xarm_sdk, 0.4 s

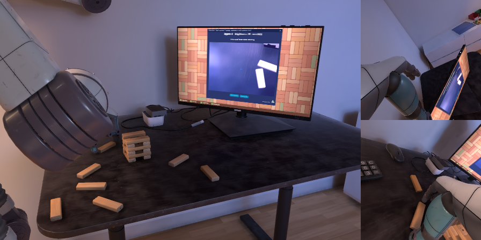R 383 24 23, 0 -1 -100, 86 51 -1, 56, tips 21 6 153, 21 111 155, 9 54 92. L 814 33 599, 0 0 -100, -100 0 0, 119, tips 21 14 152, 30 -130 154, 6 -130 154. Camera 142 -918 424, 47 82 -32, 86 -50 -1
right.set_servo_cartesian([383.2, 23.7, 23.5, -179.6, 0.5, 120.4])
right.set_gripper_position(403)
right.move_thumb(21.2, 5.6, 153.2)
right.move_index(21.3, 110.7, 154.7)
right.move_middle(8.8, 54.2, 92.4)
left.set_servo_cartesian([813.9, 32.7, 599.4, 179.8, -0.1, -90.1])
left.set_gripper_position(850)
left.move_thumb(21.4, 13.5, 151.9)
left.move_index(29.9, -129.6, 153.6)
left.move_middle(5.8, -130.1, 154.5)

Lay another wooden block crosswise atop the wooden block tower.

right.set_servo_cartesian([383.3, 23.5, 20.5, -179.6, 0.5, 120.3])
right.set_gripper_position(308)
right.move_thumb(21.2, 14.7, 153.2)
right.move_index(21.3, 100.5, 154.6)
right.move_middle(8.8, 54.4, 92.2)
left.set_servo_cartesian([814.0, 32.7, 599.3, 179.8, -0.1, -90.1])
left.move_thumb(21.3, 13.5, 151.9)
